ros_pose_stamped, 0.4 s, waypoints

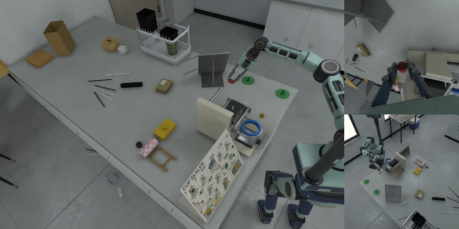R 541 475 264, -9 47 -88, -33 -84 -42, 31. Base. Camera -527 616 1243, 60 18 -78, 14 -98 -11
pose: {position: {x: 0.5412, y: 0.4749, z: 0.2640}, orientation: {x: -0.957, y: 0.153, z: 0.082, w: 0.233}}
gripper: {position: 0.0308}
base: {forward: 0.0000, left: 0.0000, turn_left: 0.000}

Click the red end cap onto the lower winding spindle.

pose: {position: {x: 0.5058, y: 0.5060, z: 0.1090}, orientation: {x: -0.899, y: 0.142, z: 0.266, w: 0.318}}
gripper: {position: 0.0161}
base: {forward: -0.0001, left: 0.0001, turn_left: 0.000}
